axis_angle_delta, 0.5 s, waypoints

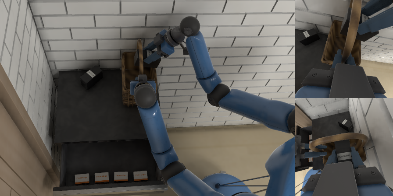R 703 -148 961, 46 46 -76, 70 -71 0, 44. L 662 -60 910, 52 -53 -67, -72 -70 0, 18. Camera 222 530 2045, 28 -42 -87, -76 -65 7

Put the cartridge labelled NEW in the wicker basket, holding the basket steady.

right position: 1.4 1.5 -1.5; rotation: 0.71 -0.70 0.00 1.9; gripper: 3.4
left position: 0.0 0.0 0.1; rotation: -0.66 -0.06 0.75 0.1; gripper: 0.8
